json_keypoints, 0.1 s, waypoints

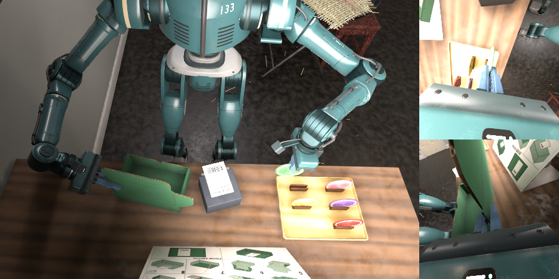R 520 -226 147, 8 81 -59, 99 -10 -1, 7. L 445 292 197, 2 1 -100, -100 -3 -2, 4. Base. Camera 814 25 939, -51 2 -86, -5 100 5
{"right": {"points": [510.9, -322.7, 217.0, 507.0, -224.5, 146.8, 533.6, -227.3, 146.5]}, "left": {"points": [442.3, 291.0, 317.4, 432.7, 291.6, 197.2, 456.5, 292.2, 197.7]}, "base": [0.0, 0.0, 0.000]}

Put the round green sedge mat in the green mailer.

{"right": {"points": [510.8, -323.4, 217.1, 510.3, -225.5, 147.0, 530.1, -227.5, 146.8]}, "left": {"points": [424.7, 215.0, 309.8, 434.4, 213.7, 189.8, 454.1, 213.6, 193.1]}, "base": [0.2, -0.1, 0.000]}
